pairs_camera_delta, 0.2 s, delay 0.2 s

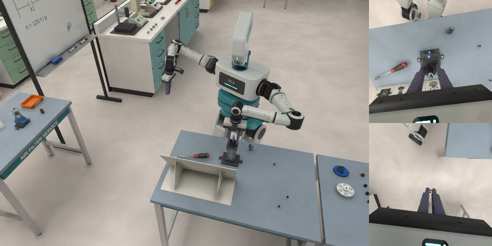R -118 -218 1918, -10 72 69, -38 62 -69, 9. L 297 114 1657, 3 76 65, 96 16 -23, 38. Base. Camera 1348, -3 -76 -65

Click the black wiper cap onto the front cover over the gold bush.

R: position x=+0 y=+0 z=+0 grip=-9 | L: position x=+0 y=-1 z=-1 rotation rx=+0.2 ry=+0.0 rz=+0.0 grip=+15 | base forward=+0 left=+0 turn_left=+0.0
